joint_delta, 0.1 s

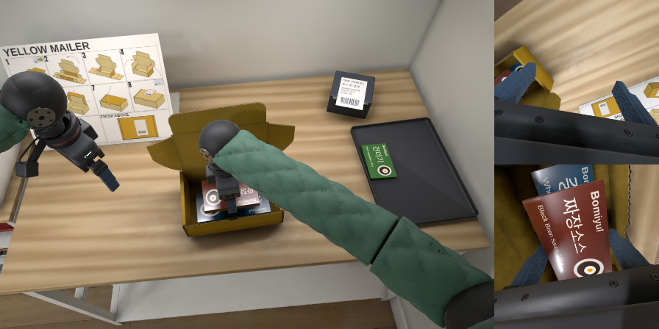R joints 28 49 -48 100 53 -85 -48, 690 -356 83, -1 1 -100, -100 8 1, 84. L joints 58 18 -73 95 59 -98 22, 724 -90 243, 0 0 -100, 75 66 0, 110. Torso joints 930. Base. Camera 298 -343 832, 52 -8 -85, -22 -97 -4

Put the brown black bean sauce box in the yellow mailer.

R492487491471483522491491 B500500500
